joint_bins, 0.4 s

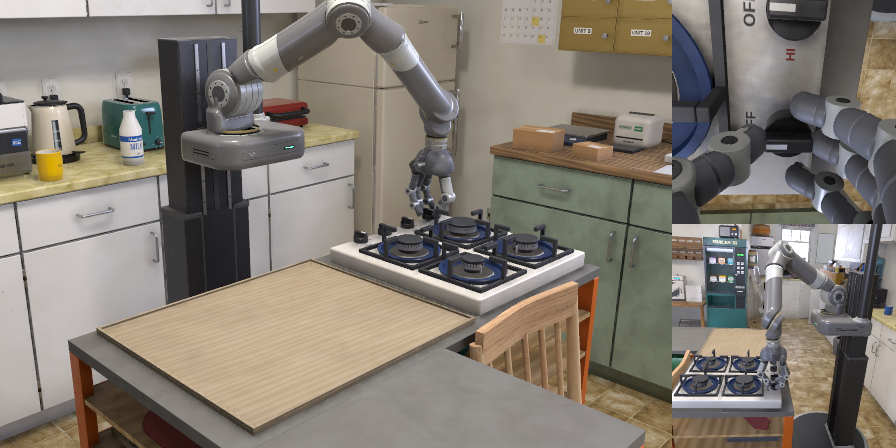R joints -13 54 46 104 -63 54 -109, 402 404 80, -6 1 -100, -100 2 6, 30, tips 0 -25 177, 30 13 176, 0 29 179, -30 13 176. Torso joints 870. Base. Camera 1625 -1164 645, -68 67 -30, 70 71 0

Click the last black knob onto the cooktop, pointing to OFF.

127 129 127 128 128 127 128 25 128 128 128 128 128 128 128 128 128 128 128 128 128 128 128 128
